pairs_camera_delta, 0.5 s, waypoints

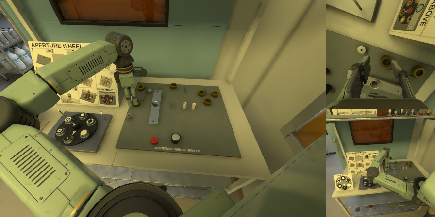R -150 -53 632, 0 68 73, -25 -71 66, 54. Base. Camera 1310, 0 -67 -74

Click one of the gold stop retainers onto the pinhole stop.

position x=+8 y=-13 z=+22 rotation rx=+0.5 ry=+3.6 rz=+4.0 | base forward=+0 left=+0 turn_left=+0.0
